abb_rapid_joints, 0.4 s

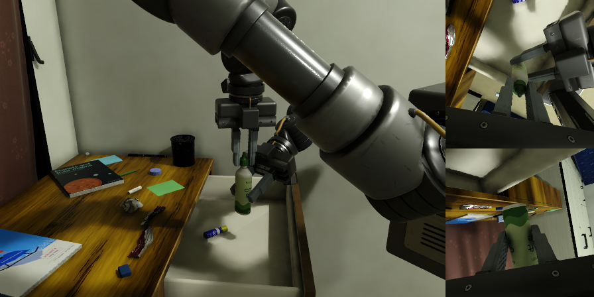R joints 68 -1 -66 97 -51 -5 69, 409 242 213, -16 90 -41, -98 -20 -5, 35. L joints 141 37 -116 130 -69 32 152, 405 247 290, 5 -1 -100, -48 -88 -2, 19. Torso joints 534. Camera -111 691 544, 75 -57 -32, -61 -79 -2
T_ROB_R: MoveAbsJ [68.1,-0.6,-66.0,97.0,-50.7,-5.4,68.5], vmax, fine, tool0;
T_ROB_R: g_MoveTo 35.5;
T_ROB_L: MoveAbsJ [141.5,37.1,-116.1,130.3,-68.9,32.2,151.8], vmax, fine, tool0;
T_ROB_L: g_MoveTo 19.2;
Set_torso [534.4];

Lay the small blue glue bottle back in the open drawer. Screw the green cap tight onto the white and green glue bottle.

T_ROB_R: MoveAbsJ [68.1,-0.6,-66.0,97.0,-50.6,-5.3,68.5], vmax, fine, tool0;
T_ROB_R: g_MoveTo 0.4;
T_ROB_L: MoveAbsJ [140.8,37.2,-115.9,130.8,-68.7,31.2,143.8], vmax, fine, tool0;
T_ROB_L: g_MoveTo 0.5;
